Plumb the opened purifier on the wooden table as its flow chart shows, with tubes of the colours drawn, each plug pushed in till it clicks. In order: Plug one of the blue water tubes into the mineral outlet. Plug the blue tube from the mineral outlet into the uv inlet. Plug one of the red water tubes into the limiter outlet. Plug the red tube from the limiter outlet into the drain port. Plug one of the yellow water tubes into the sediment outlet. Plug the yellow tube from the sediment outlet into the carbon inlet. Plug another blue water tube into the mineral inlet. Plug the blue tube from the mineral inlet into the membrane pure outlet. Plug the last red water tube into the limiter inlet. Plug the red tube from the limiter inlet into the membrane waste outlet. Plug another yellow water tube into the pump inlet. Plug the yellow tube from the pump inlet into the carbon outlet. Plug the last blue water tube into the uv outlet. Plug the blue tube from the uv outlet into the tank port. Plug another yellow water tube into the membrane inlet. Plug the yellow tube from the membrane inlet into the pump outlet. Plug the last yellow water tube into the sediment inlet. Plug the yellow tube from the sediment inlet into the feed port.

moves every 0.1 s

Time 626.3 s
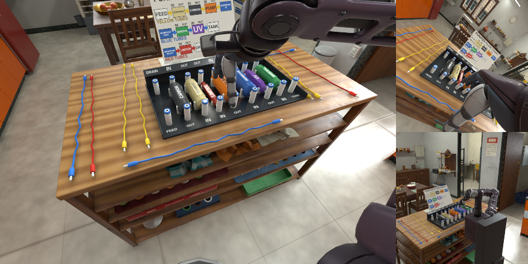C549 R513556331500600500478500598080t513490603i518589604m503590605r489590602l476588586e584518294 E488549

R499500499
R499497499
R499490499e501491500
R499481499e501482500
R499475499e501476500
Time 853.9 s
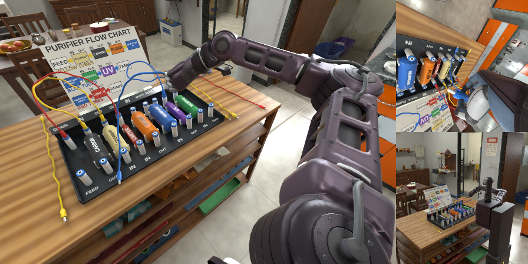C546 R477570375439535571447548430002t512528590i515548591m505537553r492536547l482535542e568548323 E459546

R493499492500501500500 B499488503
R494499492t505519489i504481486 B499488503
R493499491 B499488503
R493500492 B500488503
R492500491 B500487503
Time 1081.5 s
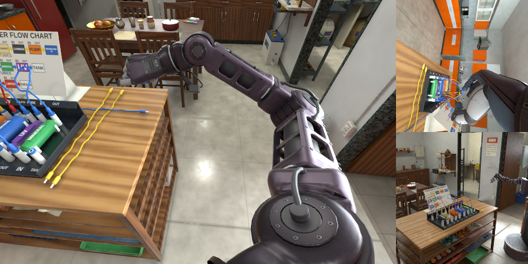C546 R456563356441563551424479438016t514519590i514559591m506537563r492534556l482533550e555566326 E459546

B505440587
B506440586
B505442584
B504444581
B504446578
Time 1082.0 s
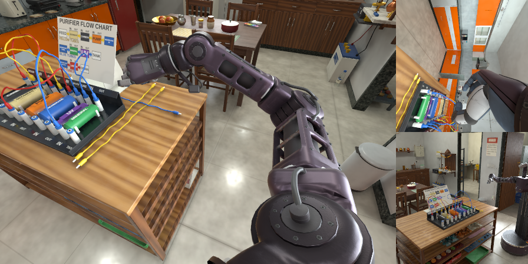C546 R456563356441563551424479438016t514519590i514559591m506537563r492534556l482533550e555566326 E459546

B504448575
B504452570
B503454567
B503457563
B502460557
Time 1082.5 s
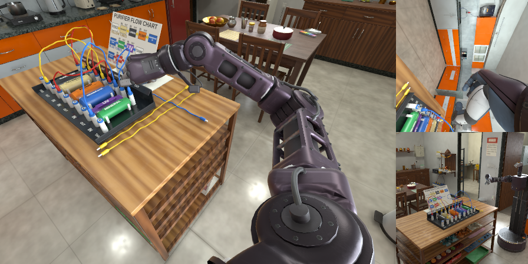C546 R456563356441563551424479438016t514519590i514559591m506537563r492534556l482533550e555566327 E459546

B502465551
B502469546
B501473540
B500477532
B500481526
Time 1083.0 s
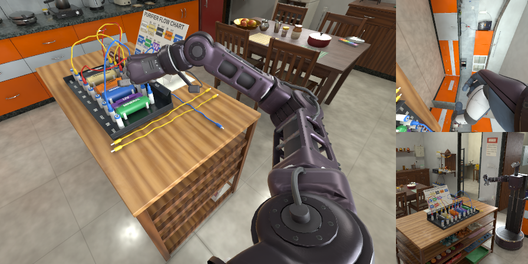C546 R456563356441563551424479438016t514519590i514559591m506537563r492534556l482533550e554566328 E459546

B501487519
B501492513
B500496506
B499497503
B496495504
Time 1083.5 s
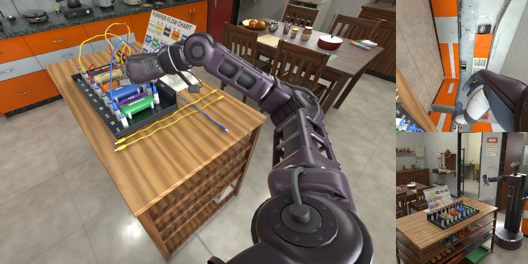C546 R456563356441563551424479438016t514519590i514559591m506537563r492534556l482533550e555566329 E459546

B494490508
B491485512
B489480516
B486475519
B484471523
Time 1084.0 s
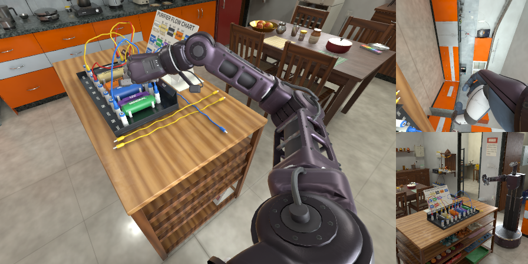C546 R457563356441563551424479438016t514519590i514559591m506537563r492534556l482533550e554566328 E459546

B482467527
B480463530
B478459532
B477456535
B475452538
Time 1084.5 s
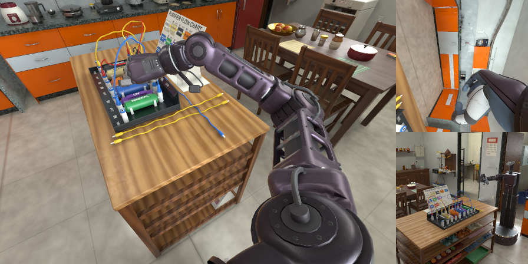C546 R456563356441563551424479438016t514519590i514559591m506537563r492534556l482533550e554566328 E459546

B473449541
B471446543
B470443545
B469441547
B468439549
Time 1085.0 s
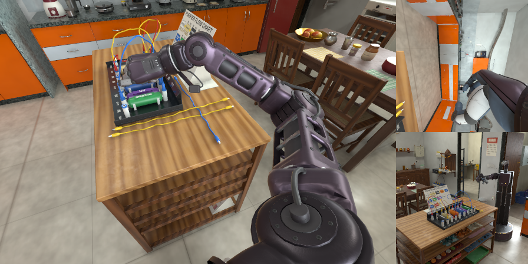C546 R456563356441563551424479438016t514519590i514559591m506537563r492534556l482533550e553566328 E459546

B467437550
B467437550
B467435552
B467435551
B466434552
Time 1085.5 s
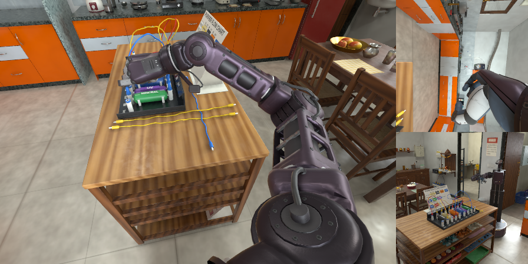C546 R456563356441563551424479438016t514519590i514559591m506537563r492534556l482533550e553566328 E459546

B466434552
B466435552
B467436550
B468437550
B468438549
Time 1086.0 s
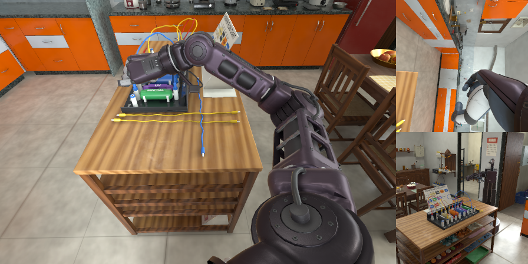C546 R456563356441563551424479438016t514519590i514559591m506537563r492534556l482533550e553566328 E459546

B469441547
B470443545
B472446543
B473449541
B474451539
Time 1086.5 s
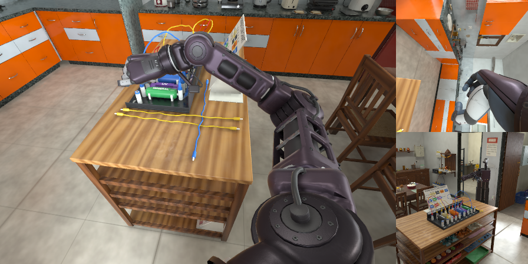C546 R456563356441563551424479438016t514519590i514559591m506537563r492534556l482533550e553566328 E459546

B475454537
B478458533
B479461531
B481466528
B483470524
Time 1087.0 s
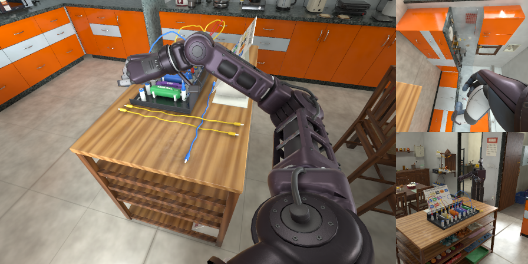C546 R456563356441563551424478438016t514519590i514559591m506537563r492534556l482533550e553566328 E459546

B486474520
B488479517
B491484514
B493488510
B496492506
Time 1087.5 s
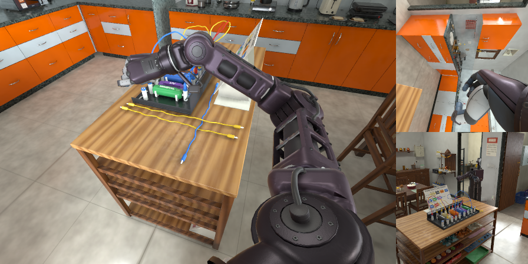C546 R456563356441563551424479438016t514519590i514559591m506537563r492534556l482533550e554566329 E459546

hold
hold
hold
hold
hold
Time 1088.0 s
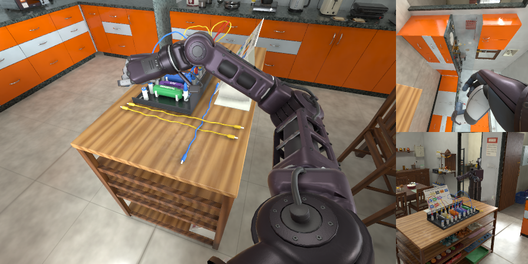C546 R456563356441563551424479438016t514519590i514559591m506537563r492534556l482533550e555566329 E459546

hold
R500502499498500500500
R501506499496501499500t500501500i500499500
R503512500492502498500
R505517501489503497500
